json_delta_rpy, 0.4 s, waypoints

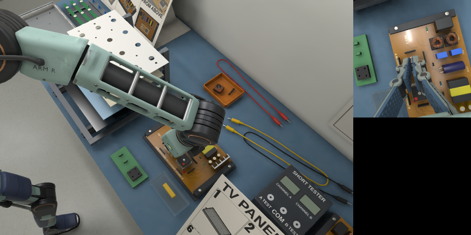R 618 18 58, -15 34 -93, 92 40 0, 5. Base. Camera 545 -308 754, 13 50 -85, 97 -26 0

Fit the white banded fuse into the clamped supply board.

{"arm": {"position": {"x": -0.1, "y": -0.2, "z": -6.3}, "rotation": {"roll": 0.0, "pitch": 0.0, "yaw": -0.1}, "grip": 0.00}, "base": {"forward": -0.2, "left": 0.0, "turn_left": 0.0}}
